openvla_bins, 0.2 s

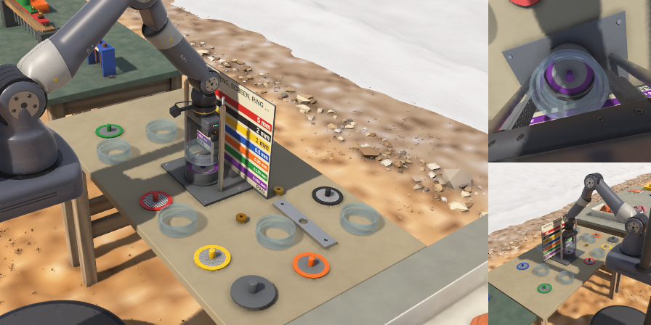R -118 -38 1694, -5 84 53, -59 -45 67, 104. Base. Camera 975, 5 -85 -53

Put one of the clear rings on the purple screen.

127 134 132 128 128 128 213 128 128 128
